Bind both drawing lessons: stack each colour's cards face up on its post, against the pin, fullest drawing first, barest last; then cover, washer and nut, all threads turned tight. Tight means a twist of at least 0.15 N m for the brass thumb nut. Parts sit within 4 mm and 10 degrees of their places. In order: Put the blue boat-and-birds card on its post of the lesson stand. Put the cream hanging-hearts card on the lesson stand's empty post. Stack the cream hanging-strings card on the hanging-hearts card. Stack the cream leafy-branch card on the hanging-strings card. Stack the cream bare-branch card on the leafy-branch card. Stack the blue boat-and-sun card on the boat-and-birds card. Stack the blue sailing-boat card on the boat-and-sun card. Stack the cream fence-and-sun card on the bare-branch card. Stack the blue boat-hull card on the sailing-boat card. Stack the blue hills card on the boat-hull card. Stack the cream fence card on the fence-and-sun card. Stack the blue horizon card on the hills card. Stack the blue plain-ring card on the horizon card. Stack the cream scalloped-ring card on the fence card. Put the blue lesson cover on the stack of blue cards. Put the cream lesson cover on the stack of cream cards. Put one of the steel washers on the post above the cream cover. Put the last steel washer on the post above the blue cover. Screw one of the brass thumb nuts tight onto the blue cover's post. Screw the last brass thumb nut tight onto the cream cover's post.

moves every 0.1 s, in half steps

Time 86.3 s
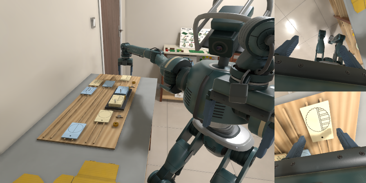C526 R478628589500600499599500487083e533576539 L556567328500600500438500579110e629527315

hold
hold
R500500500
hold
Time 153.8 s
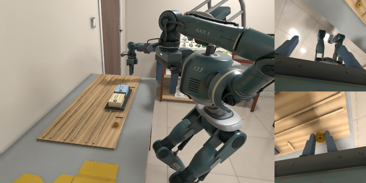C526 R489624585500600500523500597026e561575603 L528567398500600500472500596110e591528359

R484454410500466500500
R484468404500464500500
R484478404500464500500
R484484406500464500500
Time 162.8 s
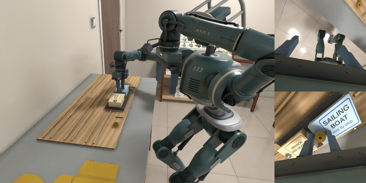C526 R475625510500600500544500590035e510583575 L528567398500600500472500596110e591528359

R500500500500388500500
R500500500500388500500
R500500500500388500500
R500500500500396500500e501494502
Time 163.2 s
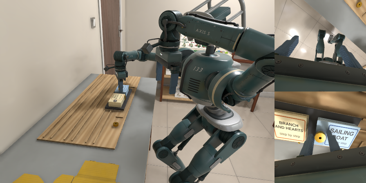C526 R475625510500600500463500593035e510584575 L528567398500600500472500596110e591528359

R500500500500434500500
hold
hold
hold
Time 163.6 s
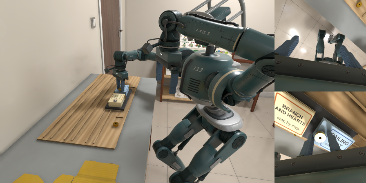C526 R475625510500600500437500578035e510583575 L528567398500600500472500596110e591528359

R500500500498510501465
R500500500500528500500
R500500500500562500500
R500500500500594500500
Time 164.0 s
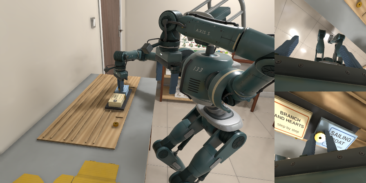C526 R475625510500600500458500591025e510583575 L528567398500600500472500596110e591528359

R500500500500608500500
R500500500500612500500
R500500500500612500500
R500500500500612500500
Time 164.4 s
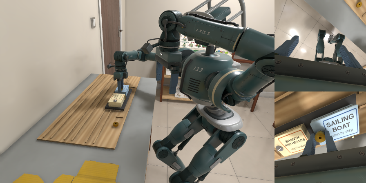C526 R475625510500600500537500593025e510584575 L528567398500600500472500596110e591528359

R500500500500612500500e500496500
R500500500499612498500
R500500500499612498500
R500500500500612500500
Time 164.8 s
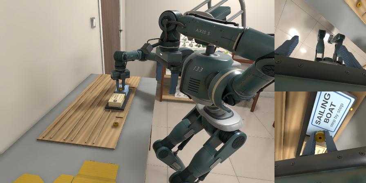C526 R475626510500600500594500535025e510583575 L528567398500600500472500596110e591528359

R500500500500612500500
R500500500499612498500
R500500500499612498500e501494502
R500500500499612498500
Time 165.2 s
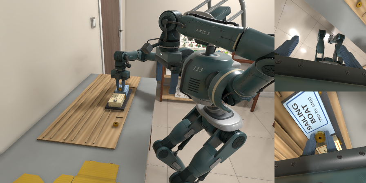C526 R475626510500600500589500454025e510583575 L528567398500600500472500596110e591528359

R500500500499612498500
R500500500499612498500
R500500500497612499500
R500498500497612499500
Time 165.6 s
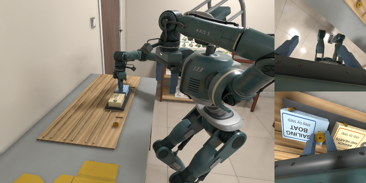C526 R475626510500600500525500403025e510583575 L528567398500600500472500596110e591528359

R500498500499612498500
R500498500500612500500
R500498500500612500500e501494502
R500498500500612500500
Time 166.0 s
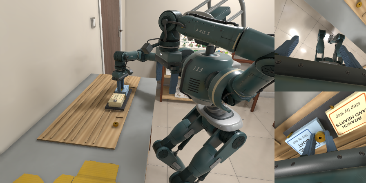C526 R475626510500600500446500416025e510583575 L528567398500600500472500596110e591528359

R500498500500612500500
R500498500500612500500
R500498500498612501500
R500498500498604501500
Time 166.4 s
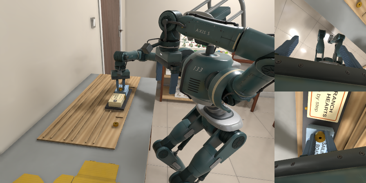C526 R475626510500600500401500484025e510584575 L528567398500600500472500596110e591528359

R500498500500566500500
R500498500500524500500
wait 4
R500496500
hold
hold
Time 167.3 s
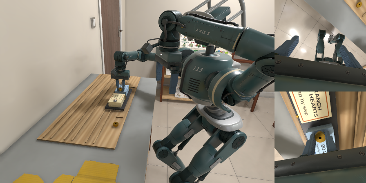C526 R475626510500600500401500513025e510584575 L528567398500600500472500596110e591528359

R500496500500490500510
R500496500500472500500
R503498501500438500500
R502502499500406500500e500496500
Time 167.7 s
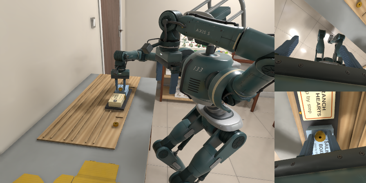C526 R475625510500600500401500489035e510584575 L528567398500600500472500596110e591528359

R500502500500392500500
R500500500500388500500
R500500500500388500500
R500500500500388500500
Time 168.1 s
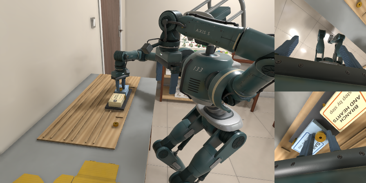C526 R475625510500600500440500420035e510584575 L528567398500600500472500596110e591528359

R500500500500388500500e501494502
R500500500501388502500
R500500500501388502500
R500500500500388500500
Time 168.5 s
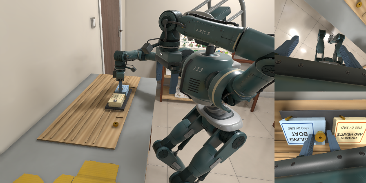C526 R475625510500600500519500402035e510583575 L528567398500600500472500596110e591528359

R500500500500390500500
R500500500500388500500
R500500500500388500500
R500500500500388500500
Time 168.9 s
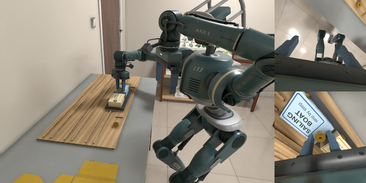C526 R475625510500600500585500448035e510584575 L528567398500600500472500596110e591528359

R500500500500388500500e501494502
R500500500500388500500
R500498500498388501500
R500500500500388500500
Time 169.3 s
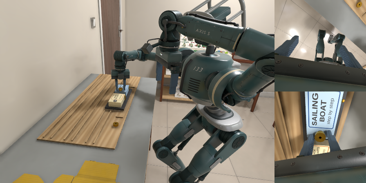C526 R475625510500600500596500529035e510583575 L528567398500600500472500596110e591528359

R500500500501388502500
R500500500500388500500
R500500500500390500500
R500500500500388500500e501494502
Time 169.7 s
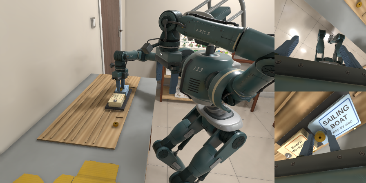C526 R475625510500600500544500590035e510584575 L528567398500600500472500596110e591528359

R500500500500388500500
R500500500500388500500
R500502500500388500500
R500500500501396502500
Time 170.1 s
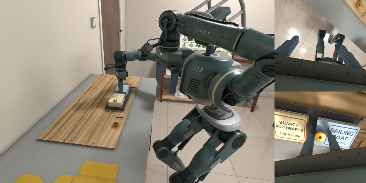C526 R475625510500600500462500593035e510583575 L528567398500600500472500596110e591528359

R500500500501436502500
R500500500500476500500
hold
hold
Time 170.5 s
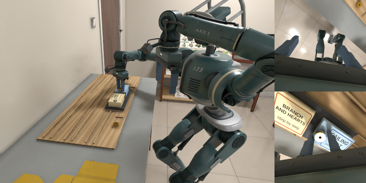C526 R475625510500600500437500578035e510583575 L528567398500600500472500596110e591528359

hold
hold
hold
R500502500
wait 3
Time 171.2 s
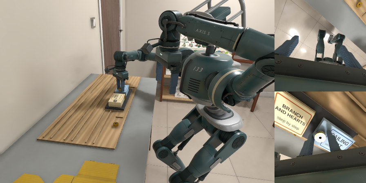C526 R475626510500600500437500578035e510584575 L528567398500600500472500596110e591528359

R500500500500512500465
R500500500500528500500
R500500500500562500500
R500500500500594500500e501492502
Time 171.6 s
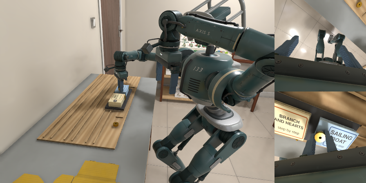C526 R475626510500600500466500594025e510584575 L528567398500600500472500596110e591528359

R500498500500610500500
R500498500500612500500
R500498500499612498500
R500498500499612498500
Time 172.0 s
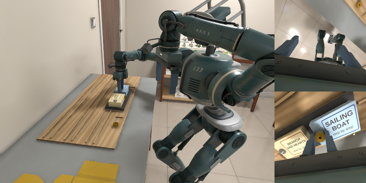C526 R475626510500600500547500588025e510583575 L528567398500600500472500596110e591528359

R500498500500612500500
R500498500500612500500
R500498500500612500500
R501498502500612500500
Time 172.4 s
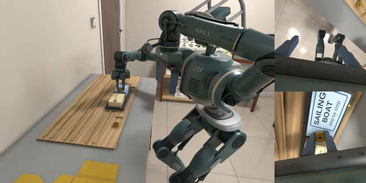C526 R475626510500600500594500535025e510584575 L528567398500600500472500596110e591528359

R501498502500612500500
R501498502499612498500e500492500
R501498502499612498500
R501498502500612500500
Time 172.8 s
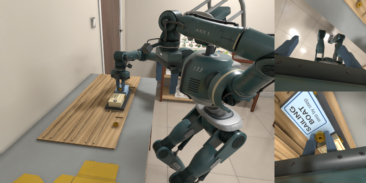C526 R475626510500600500584500445025e510583575 L528567398500600500472500596110e591528359

R501498502500612500500
R501498502499612498500
R501498502499612498500
R503498501500612500500
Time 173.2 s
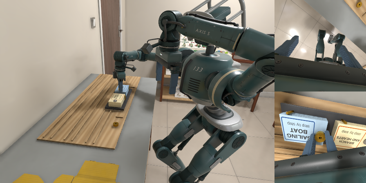C526 R475626510500600500515500401025e510584575 L528567398500600500472500596110e591528359

R503498501500612500500
R502498499500612500500
R502498499498612501500e500492500
R502498499497612499500
